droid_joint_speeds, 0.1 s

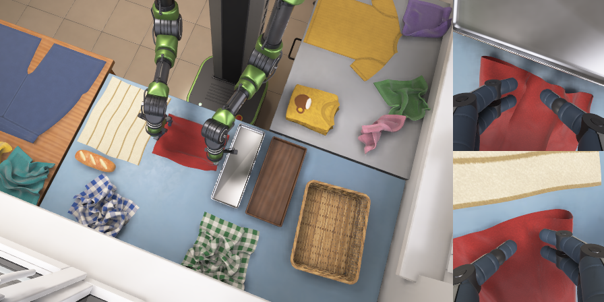R joints -16 8 92 -12 -77 -157, 509 -109 50, -25 0 -97, -96 12 25, 27, tips 0 -23 146, 12 22 147, -12 22 147. L joints -11 9 91 -13 -77 -157, 520 149 49, -25 0 -97, 95 21 -25, 27, tips 0 23 146, 12 -21 147, -12 -22 147. Torso joints 655. Base. Camera 784 273 1268, -22 -7 -97, -36 93 1

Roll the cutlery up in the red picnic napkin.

[0.02, 0.46, -0.53, 0.01, -0.02, -0.02, 0.76, 0.000, -0.010, 0.000, 0.000, 0.000, 0.000, 0.000, 0.000, 0.000, 0.05, 0.31, -0.32, 0.01, -0.06, -0.01, 0.76, 0.000, 0.000, 0.000, 0.000, -0.009, 0.000, 0.000, 0.000, 0.000, 0.000, 0.000, 0.000, 0.00]
